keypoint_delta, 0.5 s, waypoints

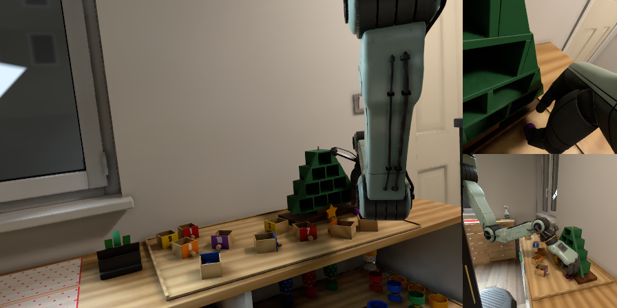R 421 324 1137, -21 97 16, 61 0 79, 16, tips 19 32 148, 20 82 150, 8 52 89, -13 48 80. Base. Camera 391, -1 10 99, 100 10 0

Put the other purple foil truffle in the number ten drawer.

R500533499504501505498500498t500500500i500500500m500500500r500500500 B500500500
